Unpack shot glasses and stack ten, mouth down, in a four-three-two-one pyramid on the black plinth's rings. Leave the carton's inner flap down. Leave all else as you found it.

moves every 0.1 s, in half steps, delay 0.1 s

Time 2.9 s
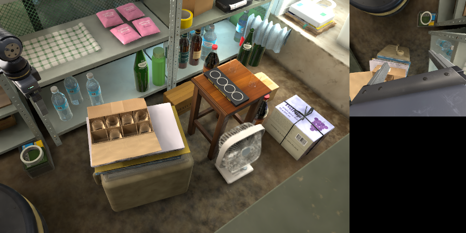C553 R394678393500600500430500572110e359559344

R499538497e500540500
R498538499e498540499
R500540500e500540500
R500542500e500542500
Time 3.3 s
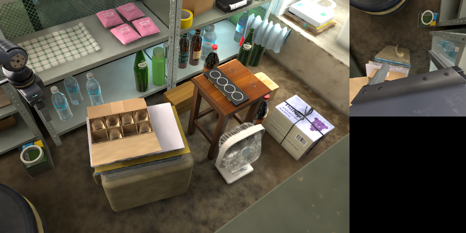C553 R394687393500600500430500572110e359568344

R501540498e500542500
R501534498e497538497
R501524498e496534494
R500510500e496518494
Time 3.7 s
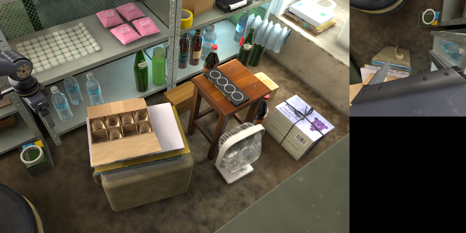C553 R394695393500600500430500572110e359577343

hold
hold
hold
hold
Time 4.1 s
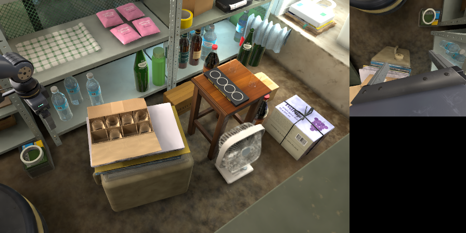C553 R394696393500600500430500572110e359577343

R493496496500500500480
R484496492502498501500
R461520485501498504500
R440554478501500509500
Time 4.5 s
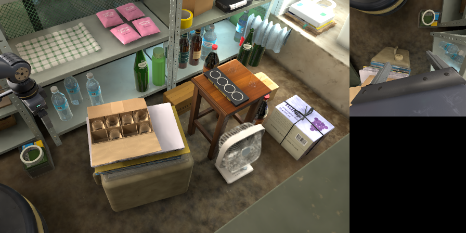C553 R392696392500600501430499571094e358576342

R434580495512504508500
R442598516524510504500
R475604536535518489500
R508600545540526473500
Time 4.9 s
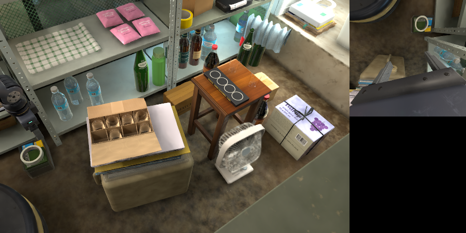C553 R379714393497599512434489574090e358580349

R535580535537530466500
R547556524530528466500
R554546520531528464500
R565542513530528453500
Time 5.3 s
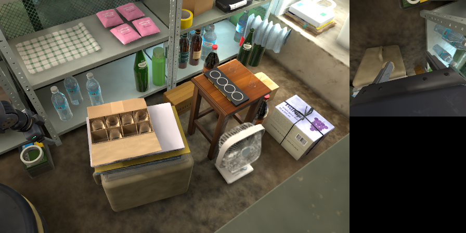C553 R387731399525590535446483583090e362593361

R580544493528532440500
R589548460517534430500
R582554437504532430500
R564564435498528444500
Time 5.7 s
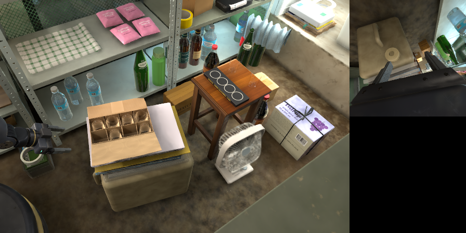C553 R403741395568564536460491591090e365614375

R548566451497520465500
R540548475499512483500
R533526496502506494500
R520510503
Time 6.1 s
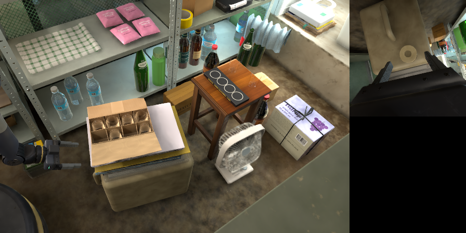C553 R414752386584547526471500596090e369639381

hold
hold
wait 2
R513506504
R528512510
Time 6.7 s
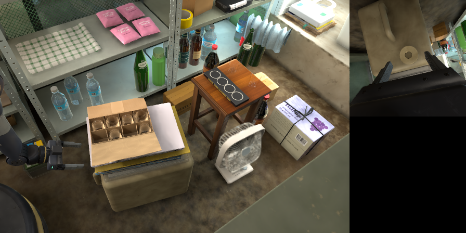C553 R415753387585547525471500596090e370641381

R539516511
R542518512
R540518511
R532514511
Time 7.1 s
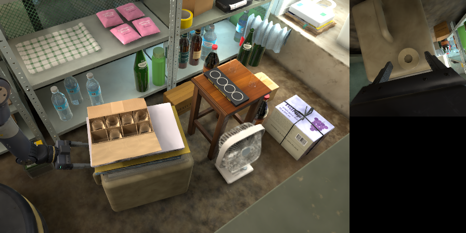C553 R423757389585547525472500596090e376644378

R517508506
R504502501
hold
R500498500500500500460
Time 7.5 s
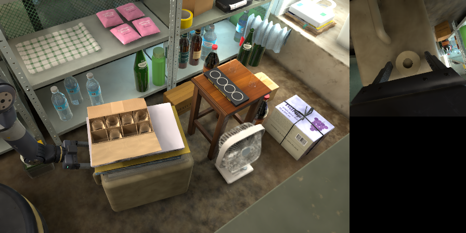C553 R427759391585547525471500596090e378646377

R500498500500502500460
R500498500500500500462
hold
R501498498500500500500
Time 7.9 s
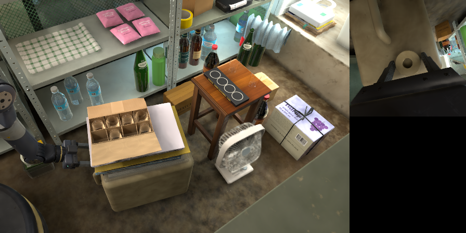C553 R427759391585547525472500596068e378646377

hold
hold
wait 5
B502496501
B509487505
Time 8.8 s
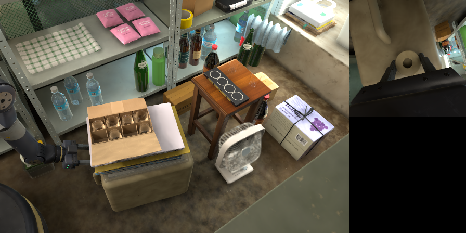C553 R427759391585547525471500596061e378646377

B518474510
B525462513
B528456515
B529457515
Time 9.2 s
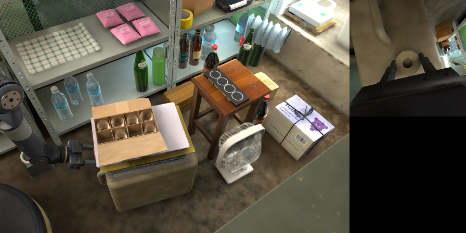C553 R434759390584548527470500595061e386646376

B525463513
B518473510
B508487505
R505498504
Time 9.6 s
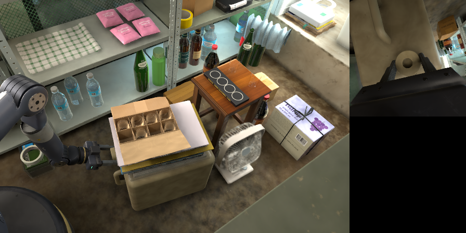C553 R451759391583548529467500594061e403646375

hold
hold
hold
R500498500500500500500
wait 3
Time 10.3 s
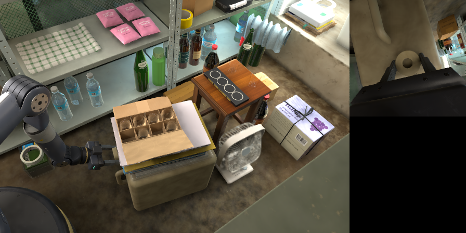C553 R451759391583547529467500594061e403646375

R500498500500500500514
hold
hold
hold
hold
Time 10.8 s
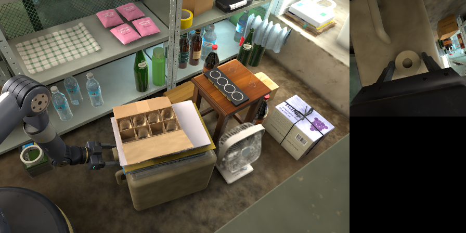C553 R451759391583547529467500594075e403646375

hold
R484490492
R466480487
R449470481
R439464480
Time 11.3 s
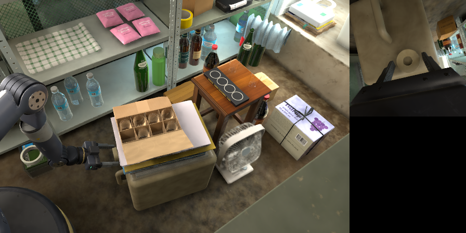C553 R448757390583548530466500594075e401644376

R439462492499492504500
R443462513497482509465
R430476538492466518500
R414490556487452525500
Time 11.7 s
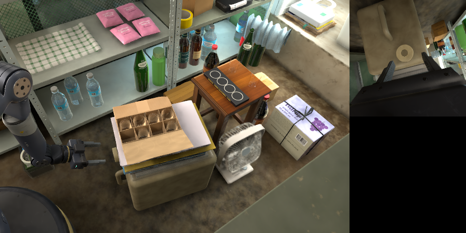C553 R435749389579551534460500592075e392634378

R398500552480442529500
R391508535475440532500
R384512514466436531500
R383512490460432527500
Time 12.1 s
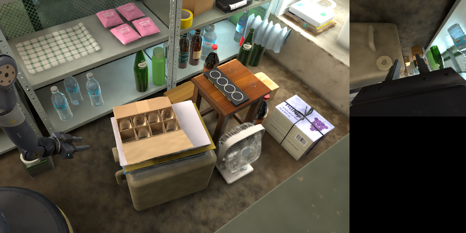C553 R414749399549570551428499569040e388623377

R399506460451430520500
R414500435446426511500
R439492418444426504500
R459486415446428499500
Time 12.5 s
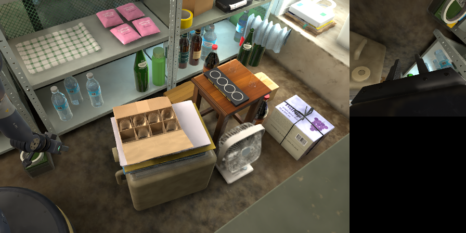C553 R391751393513592538403504524040e385611373

R481486437463450498500
R492490461477470499500
R496492475485482501500
R492492478489482503500
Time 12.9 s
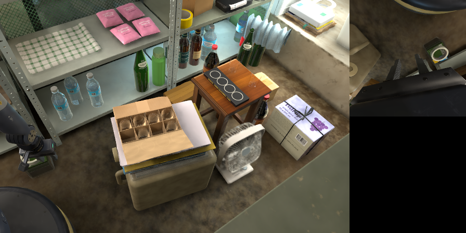C553 R385748379504599512402506482040e383604369

R492492478489482503500
R495490477489484503500
R497490478487484502500
R497490476487482500500
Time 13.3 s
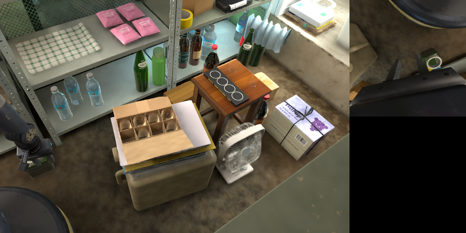C553 R384746374502600503405502469040e382602368

R498484468483476501500
R501464439468456502500
R513444418453438501500
R535430415449436494500
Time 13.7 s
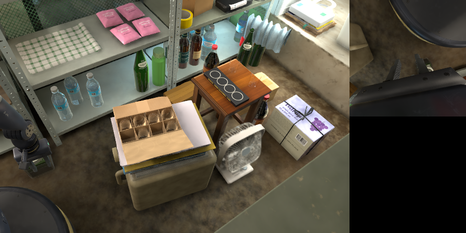C553 R384742366502599489413496450040e381599366

R556424426452440486500
R573418444456446479500
R584412463463452473500
R586410482468458468500
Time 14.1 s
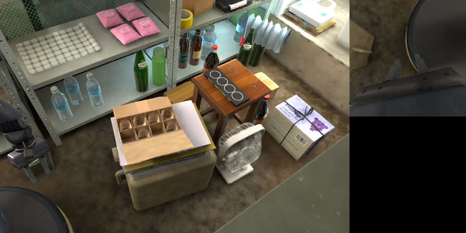C553 R397724349525587458445477420040e377588358

R585406497473460466500
R580406512482464465500
R571404526491470465500
R552404539502478469500
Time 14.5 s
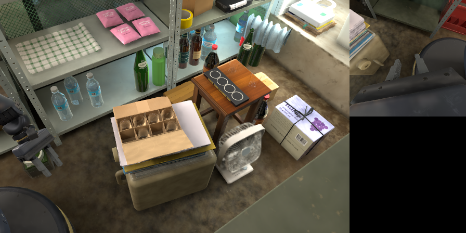C553 R413706349554572456462474411040e375582352

R537402548515484475500
R522406554525492483500
R513414551529496489500
R507436536523498493500
